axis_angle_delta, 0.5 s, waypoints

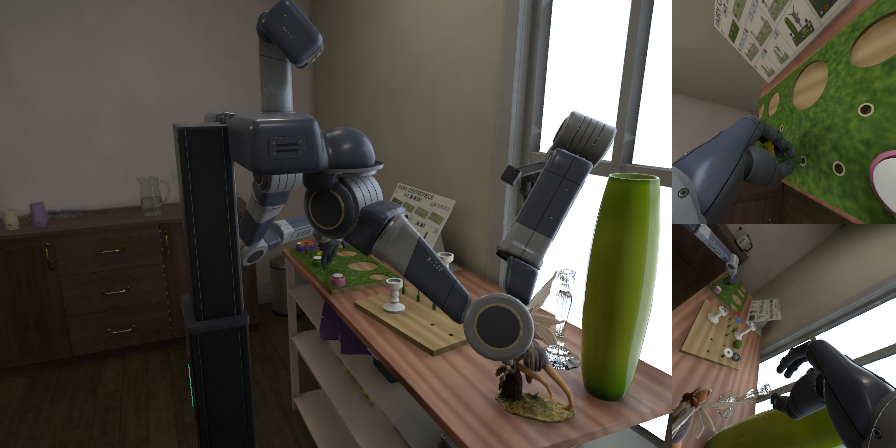R 478 -235 422, 40 23 -89, 20 92 33, 30, tips 14 24 125, 24 69 125, 7 69 125, -10 40 66, -22 39 60. L 357 658 59, -19 36 -91, -80 -60 -7, 2, tips 15 -38 124, 24 -53 125, 6 -56 125, -10 -43 56, -22 -42 51. Base. Camera -210 -929 638, 35 90 -25, 93 -36 -2

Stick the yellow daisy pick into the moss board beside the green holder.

right position: 0.0 0.0 0.0; gripper: 3.0; thumb: 0.0 0.1 0.0; index: 0.0 0.0 0.0; middle: 0.0 0.0 0.0; ring: 0.0 0.1 -0.1; little: 0.0 0.0 0.0
left position: -0.1 -0.1 -0.6; rotation: -0.40 0.30 -0.87 0.8; gripper: 0.0; thumb: 0.2 -1.7 -0.7; index: -0.2 0.7 -0.3; middle: 0.0 0.9 -0.5; ring: 0.0 0.0 0.0; little: 0.1 0.0 0.0
base: 0.0 0.0 0.0
